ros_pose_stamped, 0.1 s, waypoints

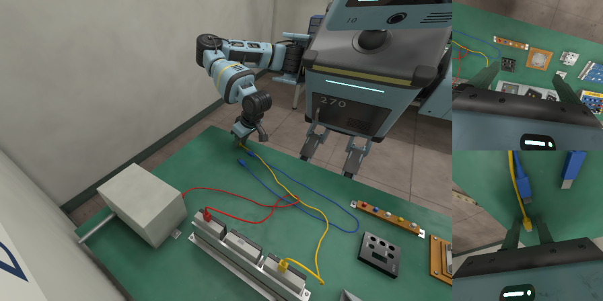R 401 -294 18, -5 -34 -94, 98 -18 1, 34. L 443 289 286, 0 0 -100, 0 100 0, 110. Base. Camera 936 49 536, -60 -46 -66, -58 81 -4
right_pose: {position: {x: 0.4006, y: -0.2938, z: 0.0183}, orientation: {x: 0.755, y: 0.632, z: -0.131, w: 0.113}}
right_gripper: {position: 0.0337}
left_pose: {position: {x: 0.4426, y: 0.2891, z: 0.2861}, orientation: {x: 0.000, y: 1.000, z: 0.000, w: 0.000}}
left_gripper: {position: 0.1100}
base: {forward: 0.0000, left: 0.0000, turn_left: 0.000}

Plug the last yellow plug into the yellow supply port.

right_pose: {position: {x: 0.3996, y: -0.2947, z: 0.0150}, orientation: {x: 0.753, y: 0.635, z: -0.130, w: 0.113}}
left_pose: {position: {x: 0.4426, y: 0.2892, z: 0.2860}, orientation: {x: 0.000, y: 1.000, z: 0.000, w: 0.000}}
base: {forward: 0.0005, left: 0.0000, turn_left: 0.001}
